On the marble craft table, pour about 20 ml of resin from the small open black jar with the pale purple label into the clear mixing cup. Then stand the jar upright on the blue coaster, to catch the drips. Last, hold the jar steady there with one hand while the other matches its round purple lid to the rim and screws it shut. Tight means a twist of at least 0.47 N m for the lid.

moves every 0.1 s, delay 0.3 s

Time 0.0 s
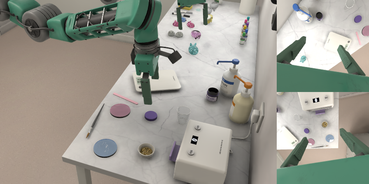C537 R514631425513599508479510403104e428596467 L563633546515597480403510477104e472610587

hold
R500502500 L500502500
R500506500e500506500 L500506500e500506500
R500512500e500513500 L500513500e500513500
R500518500e500519500 L500519500e500519500
R500523500e500522500 L500523500e499522500
R500528500e499525501 L500528500e498524501
R500526500e499524500 L499526500e499523500
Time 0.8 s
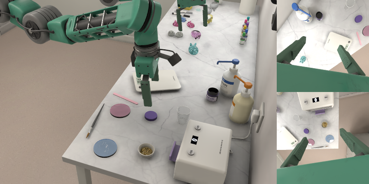C537 R514633425513599508479510403104e428598467 L563636546515597480403510477104e471613587

R500523500e500522500 L500523500e500522500
R500521500e500521500 L500521500e500522500
R500522500e500522500 L500522500e500522500
R500521500e500522500 L500521500e500522500
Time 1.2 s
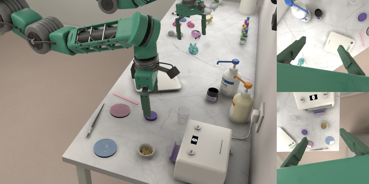C537 R514644425513599508479510403104e428608467 L563647546515597480403510477104e471622587

R500521500e500522500 L500521500e501522500
R500521500e500522500 L500521500e500522500
R500522500e500522500 L500522500e500522500
R500523500e500522500 L500523500e500522500
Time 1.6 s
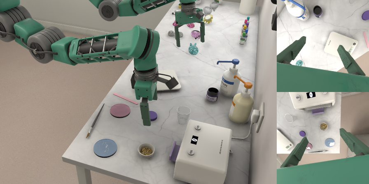C537 R514653425513599508479510403104e428617467 L563655546515597480403510477104e471631587

R500522500e500522500 L500522500e500522500
R500521500e500522500 L500521500e500522500
R500521500e500522500 L500522500e500522500
R500521500e500522500 L500521500e500522500
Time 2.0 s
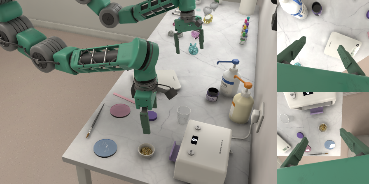C537 R514662425513599508479510403104e428626467 L563664546515597480403510477104e471640587

R500519500e500521500 L499519500e501521500
R500514500e501518499 L500514500e502519499
R501508500 L501508500e502511499
hold
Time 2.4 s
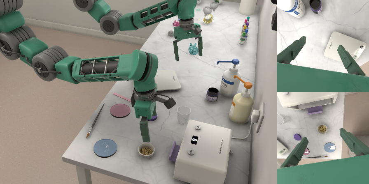C537 R514670425513599508479510403104e428635467 L563673546515597480403510477104e471649587

hold
hold
R499501500
hold
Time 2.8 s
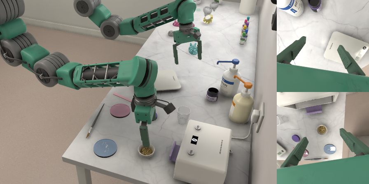C537 R514674425513599508479510403104e428640467 L563677546515597480403510477104e472654587

R499500500500500500463 L500500499500499500470
R498501498499497499500 L502501496498496497500
R496501496497494499500 L504503492495491494500
R494502495496492498500 L505505490493487492500
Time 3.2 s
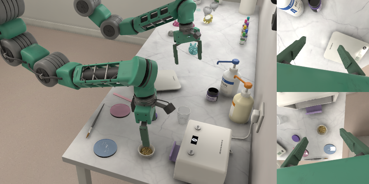C537 R514674425513599508479510403104e428640467 L563677546515597480403510476104e472654587

R493502495496491498500 L506504487493485491500
R492503494495490498500 L506504485492485490500
R492502493494489498500 L506504483492484490500
R492502493494488498500 L506504484492484490500
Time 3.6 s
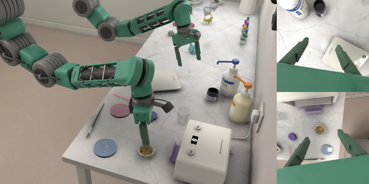C537 R512675424514599505487507401085e427641467 L565678543526594476409516463083e468657588

R492502493495488498500 L506504483492484490500
R492502493495489498500 L506504483492484490500
R492502494494489498500 L505504482492484490500
R492502493494489499500 L506504482492484490500
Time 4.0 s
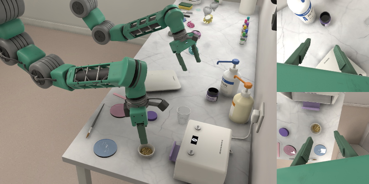C537 R509676421517599500503499400067e423643469 L567680536544586474422523442074e461662588

R492502493494489499500 L505504483492484490500
R492502493494489499500 L506503483491484489500
R492502494494489499500 L505504484492484490500
R491502494494489499500 L505505484492484490500
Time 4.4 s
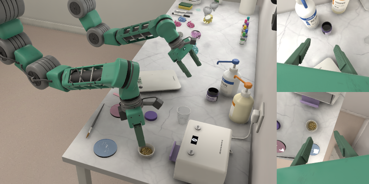C537 R506676418519598495519491402067e419645470 L570682529561576478441525423074e454665587

R492502493494489499500 L506504484492484490500
R492502493494489500500 L506505486492484490500
R492502493494489500500 L507505487491484490500
R492501493494489500500 L507506489491484490500
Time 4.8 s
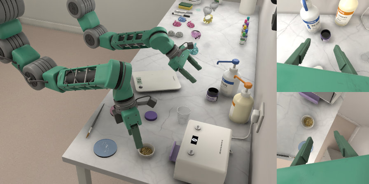C537 R502677416522597490534482408067e415648472 L572683522575564485463522410074e450666585

R492502493494489500500 L507506490492484490500
R493502495494490500500 L507507491492484490500
R494501495494491500500 L508507493492484490500
R494501495495493500500 L508509495492484490500
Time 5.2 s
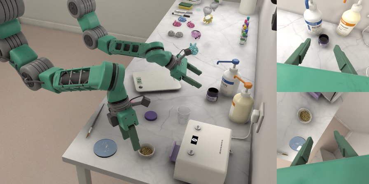C537 R499678413525596485548475416067e412649473 L575685517586552497487515402074e450666582

R495501496496494500500 L509508497493486491500
R496501497497495500500 L511513498495490494500
R497501497497496500500 L513515499497494497500
R498501498498497500500 L510512500
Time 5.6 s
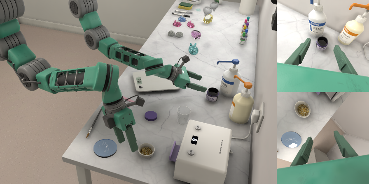C537 R496678411527594481557469424067e408651475 L578689514591539512511505401074e453662575

hold
L500501500500500500500
hold
hold
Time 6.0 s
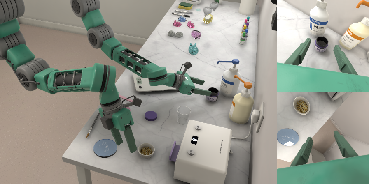C537 R495678410528594479562466429067e407652476 L583693514592536518519500402074e458658570

L507508502
L514517503
L518521504
L517520503
